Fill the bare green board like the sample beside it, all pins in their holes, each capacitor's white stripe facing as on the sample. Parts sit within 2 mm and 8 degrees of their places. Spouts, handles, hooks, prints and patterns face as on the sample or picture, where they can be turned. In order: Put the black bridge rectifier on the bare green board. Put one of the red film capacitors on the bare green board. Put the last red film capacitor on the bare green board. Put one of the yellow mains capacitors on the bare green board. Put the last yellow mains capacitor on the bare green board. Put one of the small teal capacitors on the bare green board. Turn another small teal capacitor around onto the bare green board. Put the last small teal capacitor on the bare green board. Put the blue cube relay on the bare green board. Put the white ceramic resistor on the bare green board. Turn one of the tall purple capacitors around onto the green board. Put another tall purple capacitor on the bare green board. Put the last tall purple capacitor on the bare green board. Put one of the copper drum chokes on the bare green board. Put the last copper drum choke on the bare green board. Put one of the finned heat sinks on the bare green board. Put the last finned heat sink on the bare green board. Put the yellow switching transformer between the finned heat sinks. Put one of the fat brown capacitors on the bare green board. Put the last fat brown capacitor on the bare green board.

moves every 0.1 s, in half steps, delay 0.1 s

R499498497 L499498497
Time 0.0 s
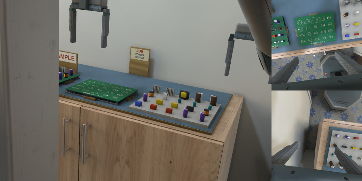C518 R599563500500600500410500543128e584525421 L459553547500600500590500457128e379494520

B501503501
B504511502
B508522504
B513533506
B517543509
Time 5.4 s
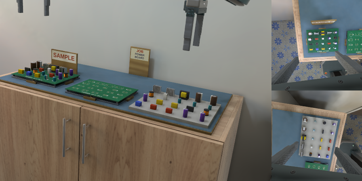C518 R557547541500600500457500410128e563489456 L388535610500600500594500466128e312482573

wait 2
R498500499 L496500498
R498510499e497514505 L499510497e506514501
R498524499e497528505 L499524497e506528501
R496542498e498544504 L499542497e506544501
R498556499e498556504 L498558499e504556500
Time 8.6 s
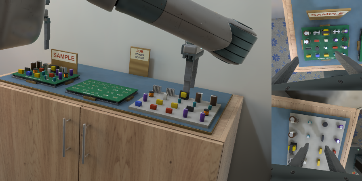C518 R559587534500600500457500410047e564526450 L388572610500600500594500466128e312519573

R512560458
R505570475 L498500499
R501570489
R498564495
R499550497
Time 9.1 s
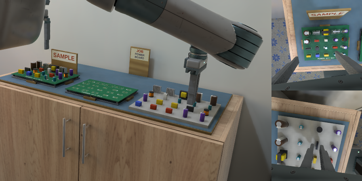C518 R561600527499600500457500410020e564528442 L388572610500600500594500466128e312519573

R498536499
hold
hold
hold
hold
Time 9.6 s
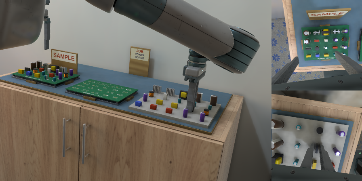C518 R561605527499600500457500410020e563530442 L388572610500600500594500466128e312519573

hold
hold
R498498499500500500487
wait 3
R499496497
R499484497500500500497
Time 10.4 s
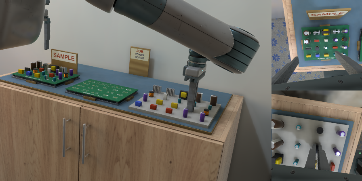C518 R561605528499600500457500410007e563530442 L388572610500600500594500466128e312519573

R498468499
R496444500
R486430504
R456430514
R422440530
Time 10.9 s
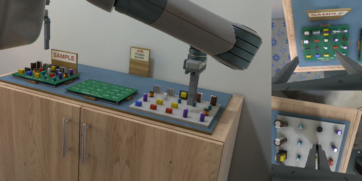C518 R561598528499600500457500410006e564528442 L388572610500600500594500466128e312519573

R391458545
R375474552
R369486556
R364492555
R364494555
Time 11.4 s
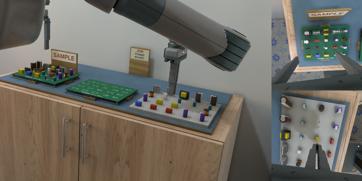C518 R538591538499600500457500410006e560533456 L388573610500600500594500466128e312519573

R364496555
R364496555e456522604
R364498555e456510608
R364498555e458494609
R364498555e453494611
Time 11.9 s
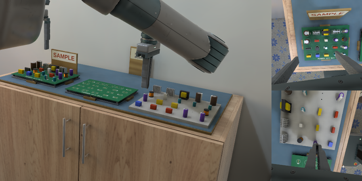C518 R515591547500600500457500410006e554538470 L387573610500600500594500466128e312519573

R364496555e449484613
R364498555e440490613
R364498555e432494611
R366498556e428488611
R366496556e421488607
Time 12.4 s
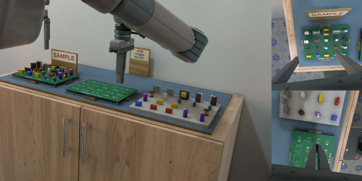C518 R489591558500600500457500410006e544536491 L387573610500600500594500466128e312519573

R366496556
R365498554
R368502553500500500500
R374508551
R385516546
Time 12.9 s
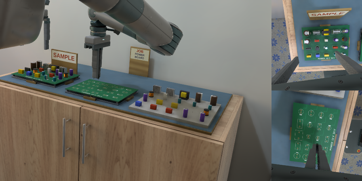C518 R464591569500600500457500410006e527536510 L387573610500600500594500466128e312519573

R410528535
R439540524
R466540511
R486534504
R496520500
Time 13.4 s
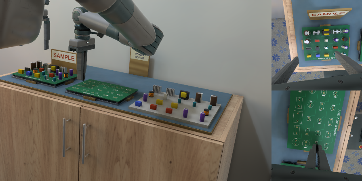C518 R449597575500600499457499410006e513539519 L387573610500600500594500466128e312519573

hold
hold
R501500498
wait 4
R504498497
hold
hold
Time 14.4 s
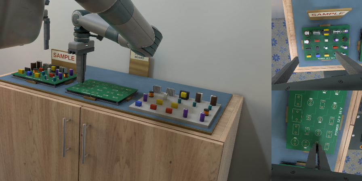C518 R449599575500600500457500410006e512540519 L387573610500600500594500466128e312519573

R502498496
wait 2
R502502496
R501506498
R503510499
R502512501
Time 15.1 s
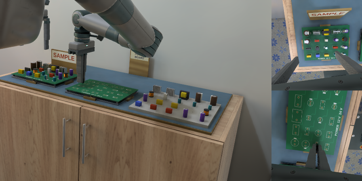C518 R449600575500600500457500410006e512540518 L387573610500600500594500466128e312519573

R501514498
R501514498
R501514498
R501512498
hold
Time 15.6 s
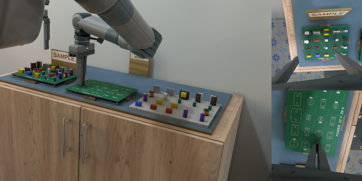C518 R449603576500600500457500410006e512541518 L387573610500600500594500466128e312519573

hold
hold
R501502498500500500518
hold
hold
